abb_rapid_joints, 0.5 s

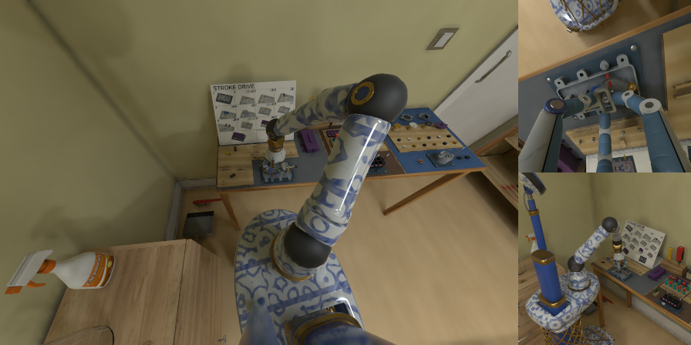R joints 48 40 51 123 -55 42 10, 446 -56 43, 3 -7 -100, 86 51 -1, 26, tips 0 -21 146, 18 10 147, -18 11 146. Torso joints 527. Base. Head -14 57. Camera 8 134 728, 52 -13 -84, -25 -97 0
MoveAbsJ [48.3,39.9,51.3,122.6,-55.3,42.5,10.2], vmax, fine, tool0;
g_MoveTo 25.7;
Set_thumb [0.0,-20.5,146.1];
Set_index [18.1,9.8,146.6];
Set_middle [-18.2,11.4,145.6];
Set_torso [527.5];
Set_base [0.0,0.0,0.0];
Set_head [-14.4,57.3];

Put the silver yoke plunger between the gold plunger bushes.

MoveAbsJ [48.3,40.7,51.5,122.4,-56.3,42.8,11.6], vmax, fine, tool0;
g_MoveTo 10.9;
Set_thumb [0.0,-10.5,141.1];
Set_index [5.0,3.3,141.0];
Set_middle [-5.4,4.7,139.7];
Set_head [-14.5,57.3];
